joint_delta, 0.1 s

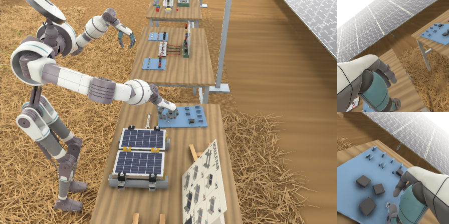R joints 112 33 -118 97 46 -51 85, 785 -71 35, 0 1 -100, 100 8 0, 11, tips 24 36 133, 26 80 135, 9 54 93. L joints 4 56 49 133 69 -97 14, 444 524 290, 0 1 -100, -100 0 0, 40, tips 21 -28 153, 33 -89 155, 9 -88 155. Torso joints 503. Base. Camera 807 -1739 1232, -1 83 -56, 100 3 2

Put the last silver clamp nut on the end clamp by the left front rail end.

R484496499490484507507499t500500500i500500499m499500500 L500500500500500500500499t500500500i500500500 B500500500
